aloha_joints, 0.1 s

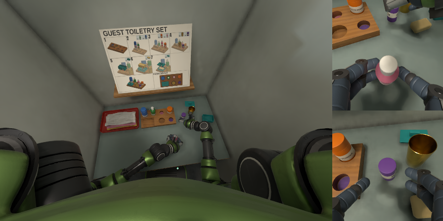R joints 7 -16 102 57 -67 43, 503 -159 881, 71 11 -69, 14 -99 0, 57, tips 0 -38 146, 12 36 147, -12 36 146. L joints -55 -26 113 22 -35 96, 326 -68 896, 66 -22 -72, -33 -94 -1, 27, tips 0 23 145, 12 -21 146, -12 -23 146. Torso joints 722. Base. Head 0 60. Camera 98 0 1711, 50 0 -87, 0 -100 0
[-0.954, -0.449, 1.978, 0.385, -0.603, 1.677, 0.22, 0.000, 0.023, 0.145, 0.012, -0.021, 0.146, -0.012, -0.023, 0.146, 0.119, -0.274, 1.787, 0.989, -1.164, 0.749, 0.45, 0.000, -0.038, 0.146, 0.012, 0.036, 0.147, -0.012, 0.036, 0.146, 0.722, 0.000, 0.000, 0.000, 0.002, 1.051]

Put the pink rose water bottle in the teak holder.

[-0.872, -0.424, 1.977, 0.254, -0.607, 1.833, 0.10, 0.000, 0.013, 0.142, 0.012, -0.014, 0.144, -0.012, -0.014, 0.144, 0.119, -0.274, 1.787, 0.989, -1.164, 0.749, 0.45, 0.000, -0.038, 0.146, 0.012, 0.037, 0.147, -0.012, 0.036, 0.147, 0.722, 0.000, 0.000, 0.000, 0.004, 1.051]
